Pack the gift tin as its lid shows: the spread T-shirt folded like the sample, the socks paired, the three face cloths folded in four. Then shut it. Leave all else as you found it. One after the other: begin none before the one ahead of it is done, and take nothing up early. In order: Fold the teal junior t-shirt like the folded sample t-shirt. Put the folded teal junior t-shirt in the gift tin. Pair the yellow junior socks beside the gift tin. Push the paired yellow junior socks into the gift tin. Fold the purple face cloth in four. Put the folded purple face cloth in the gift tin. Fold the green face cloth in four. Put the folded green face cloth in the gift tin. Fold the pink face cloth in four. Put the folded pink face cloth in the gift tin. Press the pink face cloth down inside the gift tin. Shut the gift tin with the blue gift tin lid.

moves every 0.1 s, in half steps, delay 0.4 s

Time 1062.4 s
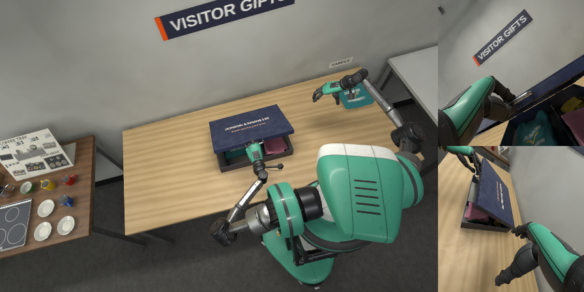C560 R594781462500600500405501530096t515488623i521606624m504606626r488607621l472604603e662757390 L497805416484566574514575436000t515461624i524450626m506452622r490457556l478459551e459775297

L505542481e511510493
L505542481e512510495
L504542483e512510495
L504544483e513512497
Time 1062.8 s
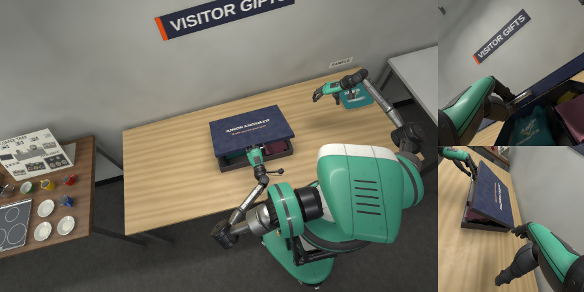C560 R594781461500600500405501530096t515488623i521606624m504606626r488607621l472604603e662757390 L498813413484565574514576437000t515460624i524451625m506452622r490457556l478459551e461777295

L503544484499500502500e513512497
L504544485e514514499
L503538487e513512500
L503534490t501485494e510510501
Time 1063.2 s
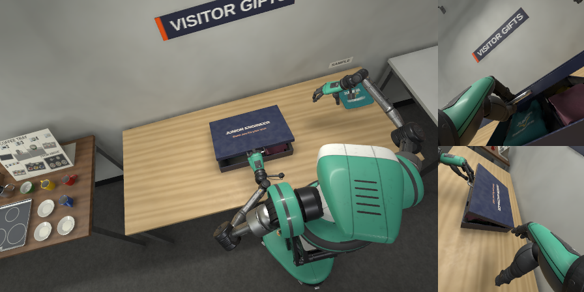C560 R594781461500600500405500530096t515488623i521606624m504606626r488607621l472604603e662757390 L498820410484565574514576437000t514459623i523451625m505453622r490457556l478459551e463779294

L502526491e509508502
L502520491e507506501
Le504504501
hold
